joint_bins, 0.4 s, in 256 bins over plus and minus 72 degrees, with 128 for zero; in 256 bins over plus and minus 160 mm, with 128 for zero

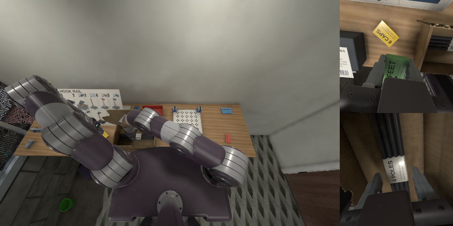R joints -60 83 3 58 1 36 -31, 316 254 47, 0 1 -100, 100 0 0, 63. L joints 49 41 24 99 0 16 -54, 302 472 148, 0 0 -100, -9 -100 0, 44. Torso joints 848. Base. Head 0 60. Camera 9 4 906, 50 0 -87, 0 -100 0

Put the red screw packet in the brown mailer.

131 98 136 158 128 126 128 191 128 128 128 128 128 128 128 92 128 128 128 128 128 128
